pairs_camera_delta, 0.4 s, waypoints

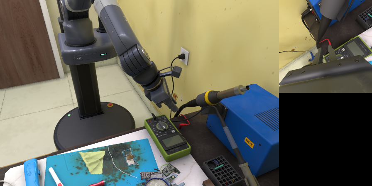R 116 42 702, 57 58 58, 9 66 -75, 21. Camera 541, -1 -82 -58

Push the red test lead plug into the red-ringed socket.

position x=+7 y=+3 z=+0 rotation rx=+0.5 ry=-3.4 rz=-5.0
